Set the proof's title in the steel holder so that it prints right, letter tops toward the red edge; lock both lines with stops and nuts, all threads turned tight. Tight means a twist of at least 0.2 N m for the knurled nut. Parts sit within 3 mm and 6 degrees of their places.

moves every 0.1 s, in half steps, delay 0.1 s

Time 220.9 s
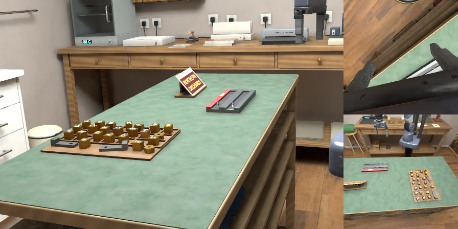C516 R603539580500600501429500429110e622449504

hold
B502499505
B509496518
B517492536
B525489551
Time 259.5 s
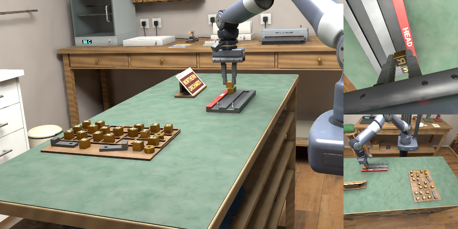C516 R549581641500600500407500536023e581490570

R502518499
R502518499
R502516499
R503512501
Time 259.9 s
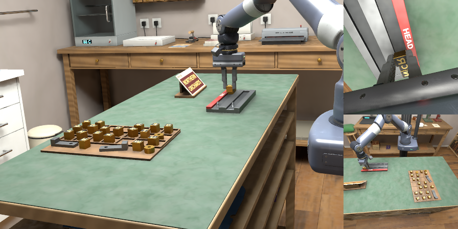C516 R549585641500600500407500536023e581492571

R503510501
R503508501
R502504499
hold
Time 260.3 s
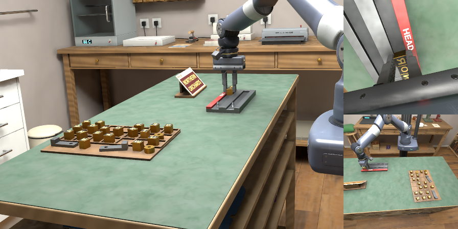C516 R549588642500600500407500536023e580494572

hold
R502500499500500500510
hold
hold
hold
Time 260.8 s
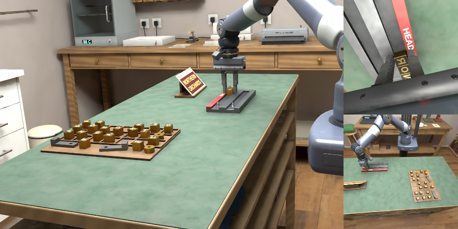C516 R549589642500600500407500536033e581494573

R499492498
R499478498
R498466494500498500500
R494462487500494500503
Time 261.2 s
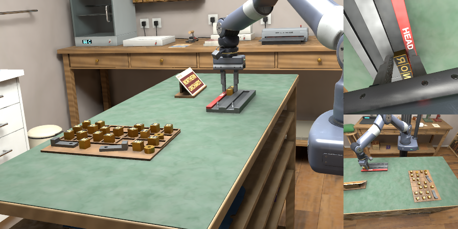C516 R549587642500600500407500536033e581493572

R479470465500486500500
R458484432500472500500
R437494403500460500500
R427498388500452500500
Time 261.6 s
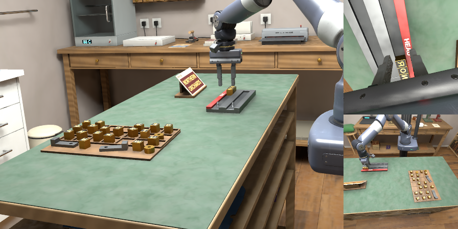C516 R542581632500600500402500521036e577484564

R422498379500448500500
R420498378500448500500
R420496378498448501500
R420498378498448501500
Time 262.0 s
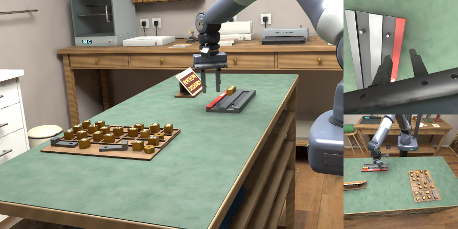C516 R527581609500600501401500488036e571477553

R423498381498448501500
R422498379499448503500
R423498381499448503500
R423498381500448500500
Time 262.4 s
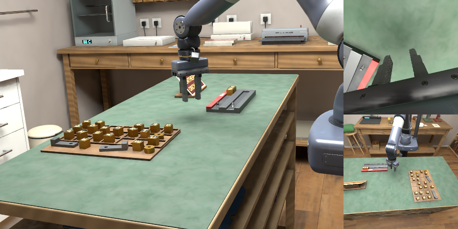C516 R509581583500600500413500450036e563473540

R421498381500450500500
R421498381498450501500
R425500388498450501500
R429500391498452501500
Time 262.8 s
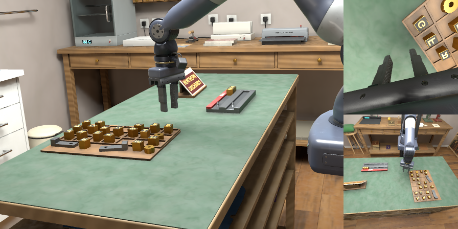C516 R490581553500600500443500418036e552474524

R441504408498462501500
R454510429500470500500
R472512455500480500500
R488508479499490503500
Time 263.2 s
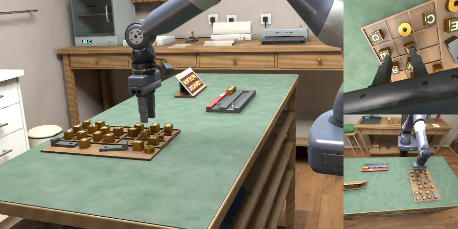C516 R478582536500600500466501406036e546478517

R497506492
hold
R502498499500500500500
hold
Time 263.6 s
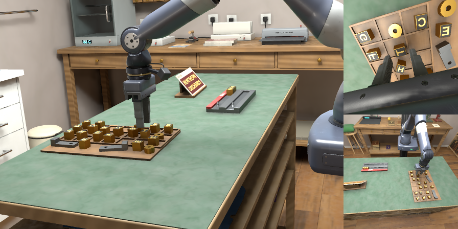C516 R476584533500600500470500405036e545479516

hold
R503498501
hold
R504498505
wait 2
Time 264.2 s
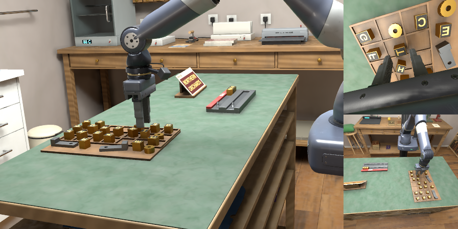C516 R476584533500600500470500405036e545479516

hold
R502504499
R502510499
R502516499
